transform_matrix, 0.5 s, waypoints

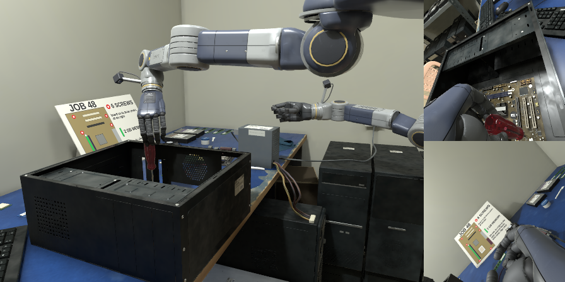R 596 -28 226, -12 99 -5, 99 12 1, 8, tips 18 31 106, 18 63 108, 7 44 74, -10 40 66, -21 39 60. L 529 465 188, 10 -7 -99, 91 -39 12, 22, tips 18 -29 124, 18 -69 125, 3 -65 125, -13 -62 121, -28 -65 109. Base. Camera -417 693 411, 88 -40 -24, -42 -91 -2
right matrix: -0.016 0.993 -0.116 0.596 0.046 0.117 0.992 -0.028 0.999 0.011 -0.047 0.226; gripper: 0.008; thumb: 0.018 0.031 0.106; index: 0.018 0.063 0.108; middle: 0.007 0.044 0.074; ring: -0.010 0.040 0.066; little: -0.021 0.039 0.060
left matrix: 0.395 0.913 0.096 0.529 0.918 -0.390 -0.072 0.465 -0.028 0.117 -0.993 0.188; gripper: 0.022; thumb: 0.018 -0.029 0.124; index: 0.018 -0.069 0.125; middle: 0.003 -0.065 0.125; ring: -0.013 -0.062 0.121; little: -0.028 -0.065 0.109
base: 0.000 0.000 0.000

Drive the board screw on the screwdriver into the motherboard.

right matrix: -0.017 0.993 -0.117 0.596 0.045 0.117 0.992 -0.028 0.999 0.011 -0.047 0.226; thumb: 0.018 0.030 0.106; little: -0.021 0.040 0.060
left matrix: 0.395 0.914 0.096 0.528 0.918 -0.390 -0.073 0.461 -0.029 0.117 -0.993 0.191; gripper: 0.008; thumb: 0.017 -0.066 0.107; index: 0.020 -0.042 0.114; middle: 0.004 -0.054 0.120; ring: -0.013 -0.063 0.121; little: -0.028 -0.066 0.109
